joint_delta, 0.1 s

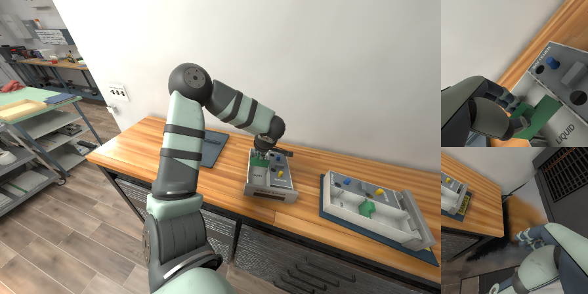R joints 169 -12 -55 77 -77 -46 33, 446 -286 1456, 0 1 -100, 100 0 0, 81, tips 13 -10 103, 18 89 104, 3 90 105, -11 90 102. L joints 155 36 16 116 59 5 12, 480 389 1141, 1 3 -100, -70 -72 -3, 9, tips 13 -29 104, 17 -50 105, 4 -50 105, -11 -44 102. Torso joints 842. Base. Head 60 40. Camera 97 75 1585, 38 66 -64, 87 -50 0

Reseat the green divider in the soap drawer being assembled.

Rt500500500 L493501498501496508503491t502480492i500513495m500507497r500499499 B500500500
